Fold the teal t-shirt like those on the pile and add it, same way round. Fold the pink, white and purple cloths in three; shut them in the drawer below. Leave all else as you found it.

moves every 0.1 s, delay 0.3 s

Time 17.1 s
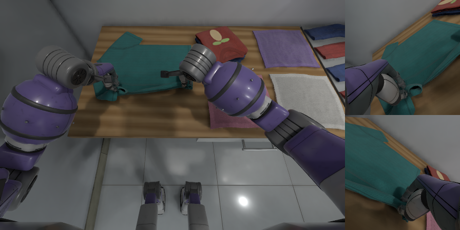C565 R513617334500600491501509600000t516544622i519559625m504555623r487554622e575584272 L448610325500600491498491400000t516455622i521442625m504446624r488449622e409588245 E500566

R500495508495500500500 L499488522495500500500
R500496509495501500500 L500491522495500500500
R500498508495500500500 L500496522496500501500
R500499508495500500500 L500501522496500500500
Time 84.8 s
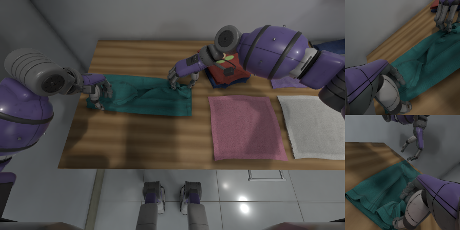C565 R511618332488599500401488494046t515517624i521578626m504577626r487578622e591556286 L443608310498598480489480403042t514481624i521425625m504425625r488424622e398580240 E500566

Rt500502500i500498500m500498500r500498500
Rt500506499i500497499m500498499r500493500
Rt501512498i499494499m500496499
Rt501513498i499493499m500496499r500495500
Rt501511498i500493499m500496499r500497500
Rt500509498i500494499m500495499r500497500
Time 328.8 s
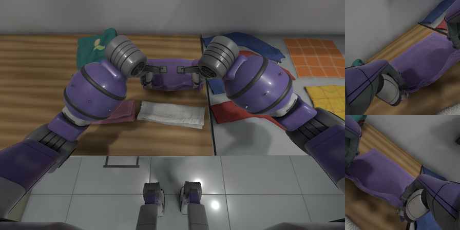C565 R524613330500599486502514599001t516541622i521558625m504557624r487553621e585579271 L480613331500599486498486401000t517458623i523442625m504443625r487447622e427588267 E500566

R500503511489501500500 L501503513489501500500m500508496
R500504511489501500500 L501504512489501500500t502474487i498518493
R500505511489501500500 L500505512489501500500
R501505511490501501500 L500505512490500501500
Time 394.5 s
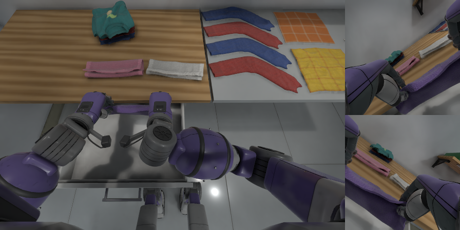C565 R490615305500594534501466594002t516542623i520559625m504558625r487553622e562598253 L446615306500594534500534406002t516459623i520441626m504443625r488448622e398577207 E500566

R500516502 L500516502502500500500
R500516503502500500500e503499500 L500515503e506505499
R500515503 L500515503501500500500e506505499
R500514504501500500500 L500514504501500500500e507506500
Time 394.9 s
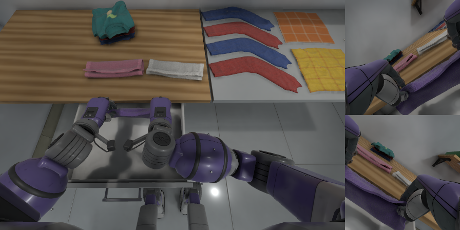C565 R490622306501593537501463593002t516542623i520559625m504558625r487553622e563599251 L446622306500593537499537407002t516459623i520441626m503443625r488448622e402580204 E500566

R501514504501500500500 L500514505502500500500e508507500
R500513505 L500513505
R500512506501500500500 L500512505501500500500
R500511506 L500512505
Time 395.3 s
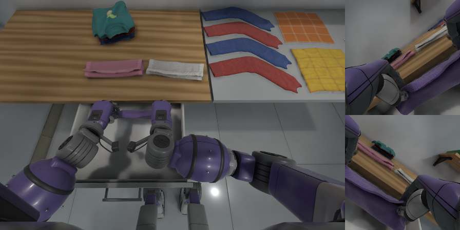C565 R490628307501592538501462592002t516542622i520559625m504558625r487553622e564599251 L446628307500592538499538408002t516459623i520441626m503443625r488448622e405582203 E500566

R500510506501500500500 L500510506501500500500
L500506504
L500502501
R500500500
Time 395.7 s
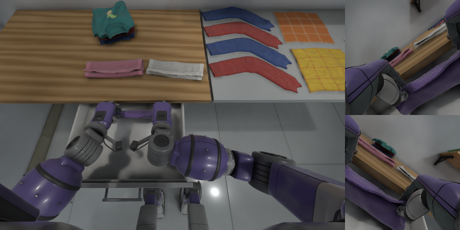C565 R490633309501592540501460592002t516542622i520559625m504558625r487553622e564599251 L446633310501592540499540408002t516459623i520441626m503443625r488448622e408585204 E500566

hold
hold
hold
L499500500
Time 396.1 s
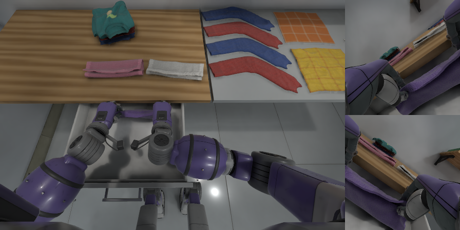C565 R490635310501592540501460592002t516542622i520559625m504558625r487553622e563599251 L446635311500591541499541409002t516459623i520441626m503443625r488448622e409586204 E500566

hold
hold
hold
hold
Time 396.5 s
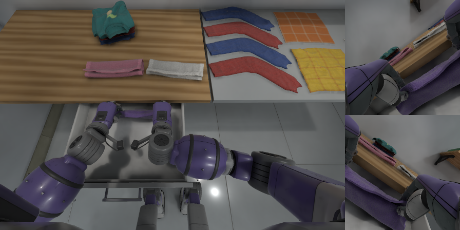C565 R490635310501592540501460592002t516542622i520559625m504558625r487553622e563599251 L446635311500591541499541409002t516459623i520441626m503443625r488448622e409586204 E500566

R500502501501500500500 L500501501501500500500
R500503503502500500500 L500503502
R500505503502500500500 L500505503502500500500
R501505503502500500500 L500505503502500500500
R501506502502500500500 L499506503502500500500
R500507502503500500500 L500507503503500500500
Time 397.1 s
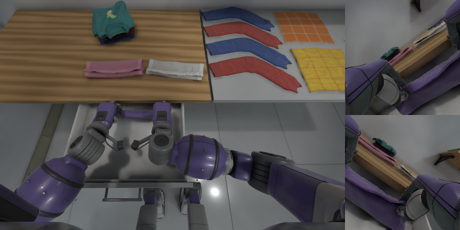C565 R490636311501591541501459591002t516542622i520559625m504558625r487553622e563599251 L446635311500591541499541409002t516459623i520441626m503443625r488448622e409586204 E500566

R500508502503500500500 L500508502503500500500
R500509501503500500500 L500508501503500500500
R500508500501500501500 L499509500501500500500
R500509498499500500500 L500510498499500500500
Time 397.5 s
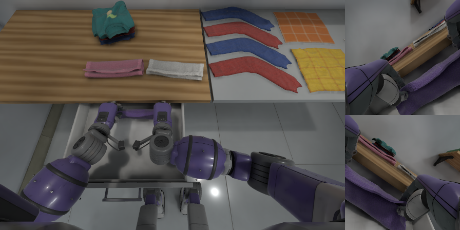C565 R490638312501590544501456590002t516542622i520559625m504558625r487553622e563599250 L446638313501590544499544410002t516458623i520441626m503443625r488448622e413588203 E500566

R500510497498500500500 L500510497497499500500
R500510496497500500500e500500501 L500510496497499500500
R500510495497500500500 L500510495497500500500
R501509495497500500500 L500510494497500500500
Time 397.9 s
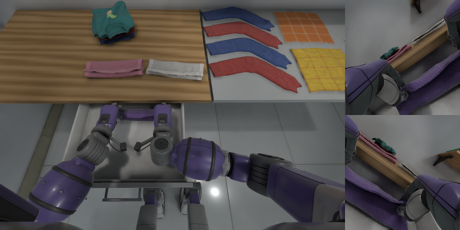C565 R490642312501589546501454589002t516542622i520559625m504558625r487553622e562599249 L445642313501589546499546411002t516458623i520441626m503443625r488448622e416590202 E500566

R500509496497500500500 L499508495497500500500
R500508497497500500500 L500507496497500500500
R500508497496500500500 L500507498497500500500
R501507498496500500500 L500507498497500500500
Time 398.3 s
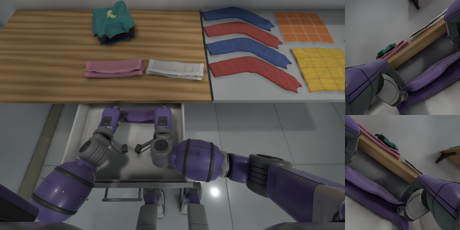C565 R490646310500591542501458591002t516542622i520559625m504558625r487553622e562599249 L446646310500591542499542409002t516458623i520441626m503443625r488448622e416590202 E500566

R501507498497500500500 L500506498496500500500
R501507497497500500500 L499507498
R501508497497500499500 L499507498497500500500
R501509497497500499500 L499508497497500500500
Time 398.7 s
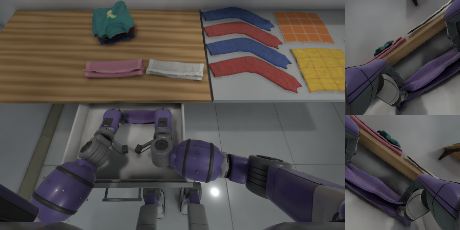C565 R490648309500593538501462593001t516542622i520559625m504558625r487553622e562600249 L446648309500592538499538408001t516457622i520441626m503442625r488448622e415590203 E500566

hold
hold
R501500498495500500500 L499499499496500500500
R500494499493500500500t500509497i500490497m500496499r500502500 L499493499493500500500t501492497i500511496m501505498r500499500
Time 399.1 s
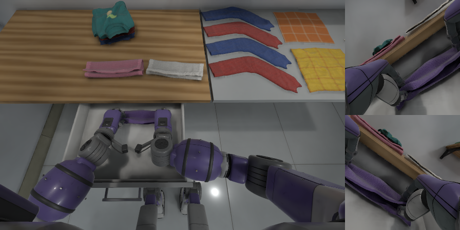C565 R489649309500593536501464593001t517542622i520560625m504558625r487553622e562600249 L445649309500593536499536407000t516457622i520441626m503442625r488448622e414589205 E500566

R500494500493500499500t499497500i501498499m500502500r500507500 L499493500493500500500t500504501i500502499m501499500r500492500
R500496499493500500500t499492502i501501500r500508500 L500496499493499500500t499509502i500500499m501498500
R500498498493500500500t498485502i501507500m500508500r500510500e501497506 L500498498493500500500t499515502i500493499m500492500r500493499
R500499498493500500500t498490501i500504500m500504500r500504500 L500499497493500500500t499510502i500497500m500497500r500497500
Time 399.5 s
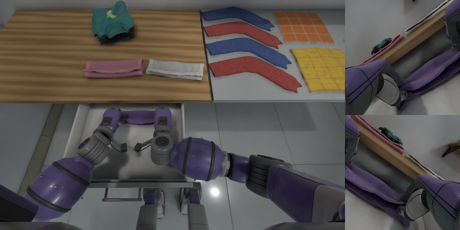C565 R489647308500595531501469595002t516542623i520559625m504558625r487553622e562600249 L445648308500595531499531405001t516457622i521441626m503442625r488447622e410588207 E500566

R499500498494500500500t499489500i500508500m500508500r500507500 L500500498494500500500t499512500i500493500m500494500r500493500
R500501497494500500500t500494500i500503500m500502500r500502500 L500500498494500500500t500503500i500498500m500498500r500495500e490495511
R500500497493500500500t500492500i500507500m500506500r500507500 L501500498493500500500t500506500i500493500m500493500r500491500
R500500498493500500500t501495500m500502500r500503500 L500501497493500500500t500501500i500498500m500497500r500496500
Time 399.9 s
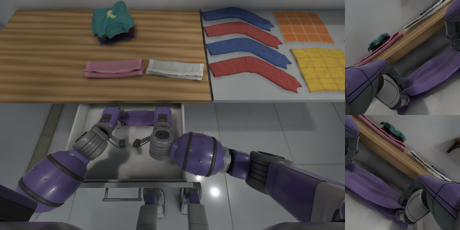C565 R490647307500598522501478598019t515530624i521564625m504564625r487564622e562599251 L445647307500598522499522402018t515470624i521437625m504437625r488439621e406586211 E500566

R500501498494500500500t501495500i500509500m500507500r500508500 L500501497494500500500t500506500i500493500m500493500r500493500
R500501498494500500500i500508500m500505500 L500501497494500500500m500494500r500495500
Ri500507500m500504500
Rm500502500
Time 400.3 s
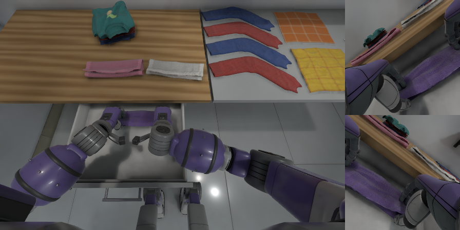C565 R489647306500599512501488599033t515522624i521570625m504570625r487570622e562599252 L445647306500599513499513401030t515476624i521431625m504431625r488430622e403584215 E500566

Ri500502500
Ri500500501 L500500500
R500500500t500502500i500501500r500498500 Li500499500
R500498499t500507499i500498500m500499500r500496500 L500497499m500499501
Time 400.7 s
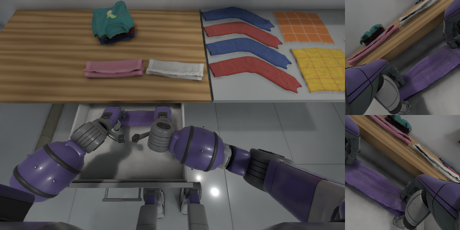C565 R489647305500600507501493600043t515519624i521578625m504575625r487575622e561599252 L445647305500600508499508400039t515480624i521426625m504426625r488425622e402584217 E500566

R500494497t500501500i500499500m501500500r500500499 L500493497t500501500r500499500
R500491496t500497500i500497500r500502500 L500490496
R500488495i500498500r500503500 L500488496
R500486495i500499500 L500486495
R500484495m499501500r500501500 L500484494t500501500i500499500m500499499r500499500
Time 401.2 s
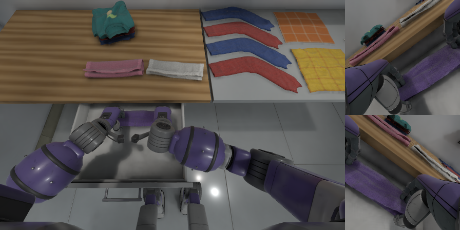C565 R489645304500600507501493600039t515522624i521577625m504575625r487573622e562599252 L445645304500600507499507400041t515481624i521425625m504425626r488425622e401583217 E500566

R500483494e501499503 L501483493
R500481493501500500500t500499500i500501500r500501500e502499503 L500481494501500500500
R500480493502500500500 L500480494502500500500
R500478493503500500500t500499500 L500479493502500500500t501501500i500499500r500499500
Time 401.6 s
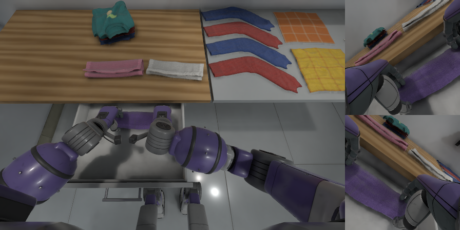C565 R489639302500600507501493600042t515518624i521575625m504576625r487576622e562599252 L445639302500600508499508400042t515481624i521425625m504424625r487424622e399581216 E500566

R500479493 L500479493502500500500
R500479494502500500500t500499500i500501500m500501500r500501500 L500479494502500500500t500501500m500499500
R500480494502500500500 L500479494502500500500t500501500
R500481494502500499500t500499500 L500481495502500500500t500501500i500499500r500499500e491489499
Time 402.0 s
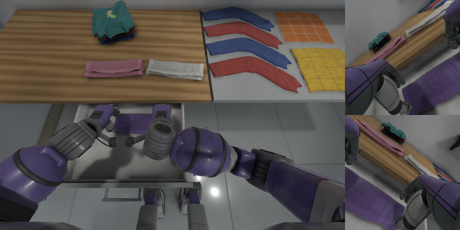C565 R489630299500599511501489599043t515518624i521576625m504576625r487576622e562598252 L445631299500599510499510401043t515482624i521424625m504424625r487423622e396577214 E500566

R500483495 L500483495
R499486497501500500500e497498505 L500486496501500500500
R500492498 L500492498
hold
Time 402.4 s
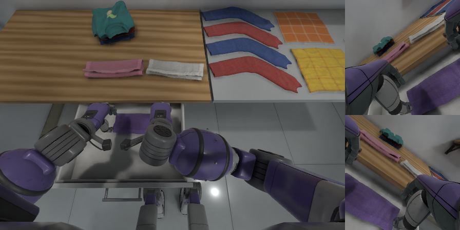C565 R490622297500599513501487599045t515517624i521577625m504577625r487577622e561599252 L445622297500599513499513401045t515483624i521423625m504423625r487423622e393573212 E500566

hold
hold
R500504498t500502500i500499500r500498500 L500504497t500498500i500501500r500502500
R500508494t500508500i500496500m500498500r500496500 L500508494t500492499i500504500m500502500r500505500
R500511492t500504500m500496500 L500511492t500496500m500504500
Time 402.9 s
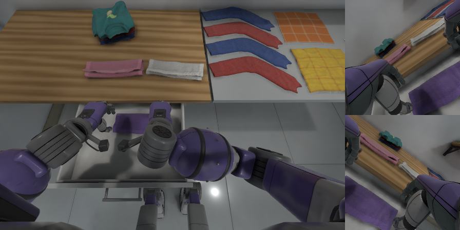C565 R490619296500599514501486599045t515517624i521577625m504577625r487577622e561598253 L445619296500599514500514401046t515483624i521423625m504423625r487422622e391571212 E500566

R500512492t500505500m500498500r500495500 L500512491t500496500i500505500m500504500r500505500
R500513491499500500500t500500501i500498500m500499500r500498500 L501513491i500504500m500504500
R500514490t500503500i500495500m500495500r500495500 L500515491499500500500t500499500i500501500m500500501r500504500
R500515490t500503500 L500515491t500492499i500504500m500502500r500503500
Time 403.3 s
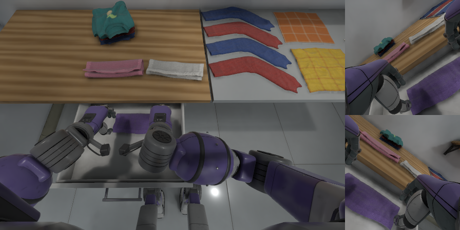C565 R489623294500599514501486599037t515522624i521573625m504574625r487574622e561599251 L445623294500599514499514401037t515478624i521426625m504426625r487427622e392571210 E500566

R500516491499500500500t500505500i500495500m500495500r500495500 L500516491499500500500t500497500i500504500m500504500r500504500
R500517492t500504500i500496500m500495500e504501495 L500517491t500497500i500504500m500505500r500503500
R500518492t500504499i500498500m500499500r500496500e504501496 L500518492499500500500t500498500i500504500m500505500r500505500
R500519493499500500500t501510497i500494498m500497499 L500518493t500497500i500504500m500505500
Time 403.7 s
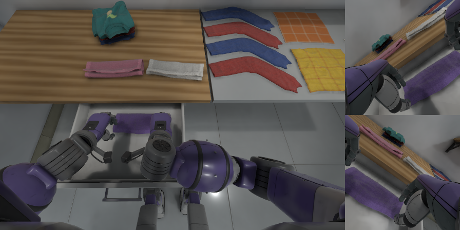C565 R489629290500599513501487599029t515525624i521569625m504570625r487568622e563600248 L445629290500599513499513401029t515474624i521431625m504428625r487431622e393572205 E500566

R500518494t500504500i500496500m500496500r500495500 L500518495499500500500i500504500m500505500r500505500
R500518496499500500500 L500518496t500497500i500504500m500505500
R500518498t499499501i500498501m500496500 L500519497499500500500t500497500i500503500m500504500
R500520499t500501500i500499500m500499500 L500520498t500497500
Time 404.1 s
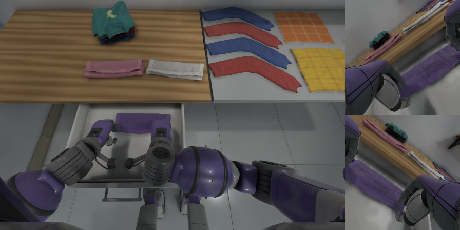C565 R489636287500599511501489599017t516533623i521563624m504566625r487564622e564600245 L445636287500599512499512401021t515471624i521436625m504435625r487436622e396573202 E500566

R501522499t500509497i500495498m500498499 L500521500t500497499i500502499
R500521500t500501500i500499500m501500500e501500500 L500520501t501490497i500506498m500503498
R500518500t500506498i500496499m500498499 L500519500t499500500i500500501m500501500
R500512501t501511496i500493498m500496499 L500513500t500495499i500502500m500502500
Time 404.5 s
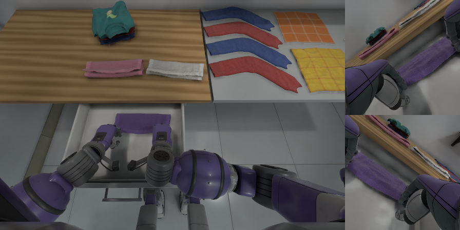C565 R489644286500599511501489599013t515533624i521561625m504562625r487561622e564601243 L445644286500599510499510401013t515468624i521439625m504439625r487439622e399575200 E500566

R500507500t500497502i500502501m500499501 L500507501t501490497i500506498m500503499
R500504503501500500500t500497502i500502501m500501501r500496500 L499506502501500500500t500504502i500498500m500499500
R500503506t499489504i500505502r501500500 L499505505t500508503
R501505507t500489503r500501500 L499504507501500500500t499512504m500497501
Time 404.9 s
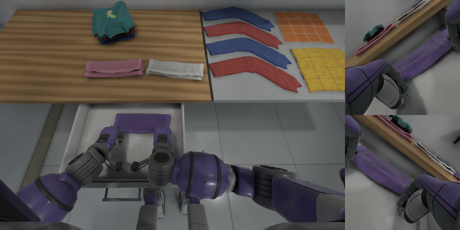C565 R489651286500599511501489599000t516543621i521555623m504559624r487561622e564601243 L445650286500599511499511401005t515462622i521442625m504442625r487439622e402578200 E500566

R501505509501500499500t500489503 L499505509t499511504e501504507
R501506510t501490502r500501500 L499507509501500501500t499510503e501505507
R501507511501500499500t501492502 L498508509e503506506
R502508510 L498509509e504506504
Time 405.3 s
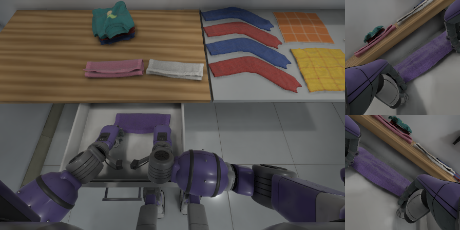C565 R489650288499599512501488599009t514536623i521560626m504561625r487560622e564601244 L446650288501599512499512401009t515464623i521440625m504440625r487439622e402579201 E500566

R502509510501501499500t502499501 L497510509501500500500e505506503
R502510508502501499500t502502500 Lt501497500e505505500
Rt503506500 L497511504t502493499
Rt504510499 Lt502490499
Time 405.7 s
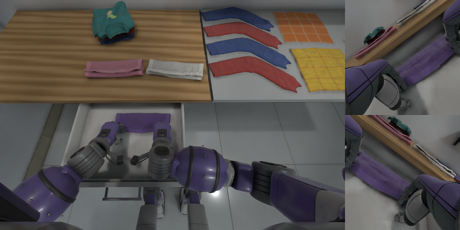C565 R489649291499599512500488599020t514526625i521560626m504561625r488561622e563601246 L446649292501599513499513401021t514475626i521440625m504440625r487439622e401580205 E500566

Rt504512499 L497511503502499501500t502488498
Rt504514498 Lt502485497
Rt505515498 Lt502484497
R503510504t504513498 Lt502485497
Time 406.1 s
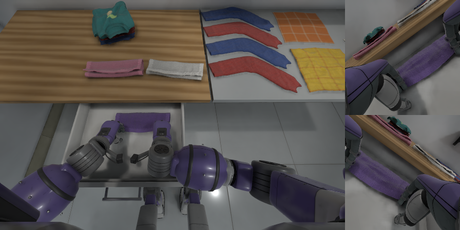C565 R489649292499599512501488599022t513523626i521560626m504561625r488561622e563600246 L446649293501599512499512401023t514477626i521440625m504440625r487439622e401580206 E500566

R503507503500500499500t504510498 L498507502500500501500t501489498
R502503502497500499500 L499503501497500501500t501493499
R501500502495500499500t501503499 L499499502495499500500t500497500
R500497502495500499500t499500500 L499496502495499500500t500501500
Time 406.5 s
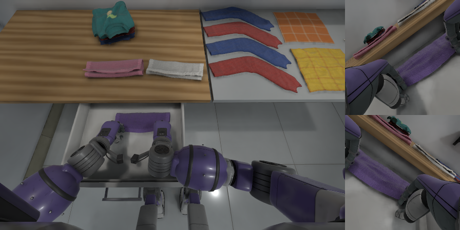C565 R489649292499599513501487599009t516536624i521560626m504561625r488561622e563600246 L446650292501599513499513401008t516463623i521440625m504440625r487439622e402580205 E500566

R500496501496500500500t498497500 L500496501495500500500t499505501
R500497501496500500500t497494501 L500498500496501500500t499507501
R500499503 L500499503t499506501
R500500505499500500500t499496501 L500500505499500500500
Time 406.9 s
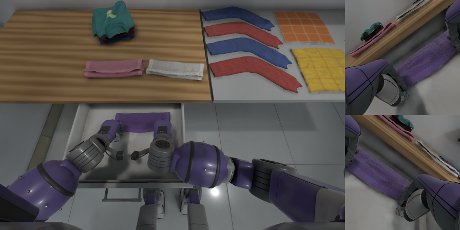C565 R490649292500600506500494600006t518540623i521560626m504561625r488561622e564600246 L445649292500600506500506400005t516460623i521440625m504440625r487439622e400580207 E500566

R500500507499500500500 L500500507
R500500509 L500500509499500500500
R500500511499500500500e499497509 L500500510498500500500
R500500512 L500500512
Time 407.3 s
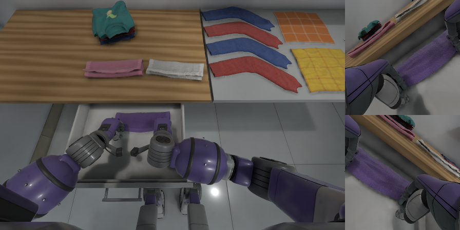C565 R490649293500600502501498600011t515534624i521560626m504561625r488561622e563600247 L445649293500600503499503400011t515466624i521440625m504440625r487439622e399580210 E500566

R500501512499500500500 L500500512
R500501512 L500501512
R500500511499500500500 L500501512499500500500
R500500510 L500501510
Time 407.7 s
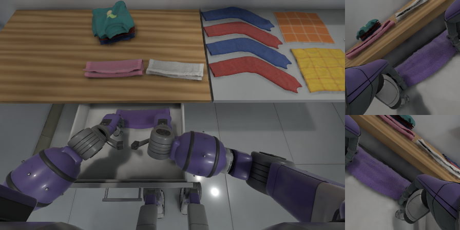C565 R490649298500600501501499600012t515533624i521560626m504561625r488561622e563599250 L445649298500600501499501400012t515466624i521440625m504440625r487439622e400582214 E500566

R500500506 L500500506
R500500502
hold
hold
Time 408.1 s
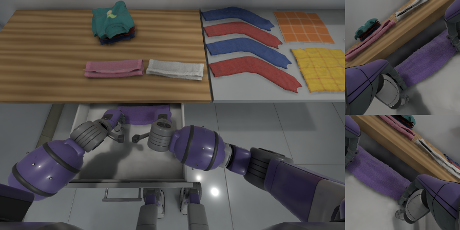C565 R490649302500600500501500600012t515533624i521560626m504561625r488561622e562598253 L445649302500600500499500400012t515466624i521440625m504440625r487439622e401583219 E500566

R500499498t500499500r500501500 L500499498t500501500m500499500r500499500
R500498496i500501500 L500497496501500500500i500499500
R500496495501500500500 L499495495
R500494495t500499500i500502500m500501501r500501500 L500494495501500500500t500502500i500499500m500499500r500499500
R500493495501500500500i500501500m500501500 L500493495501500500500e495495497
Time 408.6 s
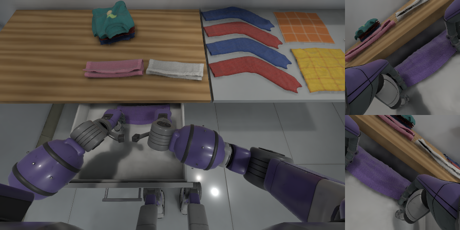C565 R490648302500600500501500600012t515533624i521560626m504561625r488561622e562598253 L446649302500600500499500400012t515466624i521440625m504440625r487439622e401583219 E500566

R500491495502500500500t500498500i500502500m500502500r500502500 L500492496501500500500i500498500m500498500r500498500e495494497
R500489496 L500489497501500500500e495494498
R500487497501500500500t500498500i500502500m500502500r500502500 L500487497502500500500t500502500i500498500m500498500r500498500e495494498
R501485499501500500500m500502500 L501484499e495495499
